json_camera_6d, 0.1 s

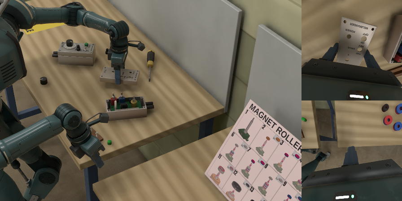R -156 189 1517, 34 69 63, 66 31 -69, 0. L -123 -102 2019, -2 78 63, -14 62 -77, 76. Base. Camera 1247, 2 -78 -63
{"right": {"position": [-0.156, 0.189, 1.517], "rotation": [0.671, -0.654, 0.348, 0.656, 0.306, -0.690], "gripper": 0.000}, "left": {"position": [-0.123, -0.102, 2.019], "rotation": [0.990, 0.105, -0.099, -0.143, 0.622, -0.770], "gripper": 0.076}, "base": [0.000, 0.000, 0.000]}

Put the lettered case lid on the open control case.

{"right": {"position": [-0.156, 0.189, 1.516], "rotation": [0.671, -0.655, 0.347, 0.657, 0.307, -0.689], "gripper": 0.000}, "left": {"position": [-0.121, -0.104, 2.010], "rotation": [0.952, 0.205, -0.225, -0.304, 0.596, -0.743], "gripper": 0.069}, "base": [0.000, 0.000, 0.000]}
